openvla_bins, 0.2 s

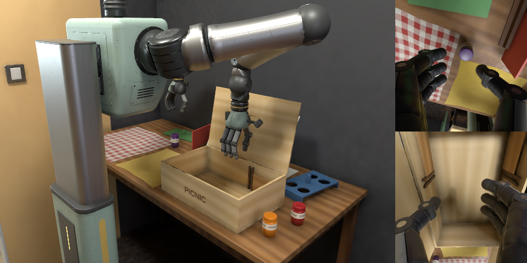R 143 66 1156, 1 95 30, -70 22 -68, 61, tips 0 -40 145, 23 38 147, 0 38 147, -23 38 147. L -108 -120 1710, -6 93 36, 82 25 -51, 44, tips 0 32 145, 23 -30 146, 0 -30 146, -23 -30 146. Base. Camera 1437, 0 -95 -32

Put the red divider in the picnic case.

129 129 127 128 128 128 123 128 128 128 128 128 128 128 128 128 128 128 128 129 128 127 128 128 128 88 128 128 128 128 128 128 128 128 128 128 128 128 129 84 125
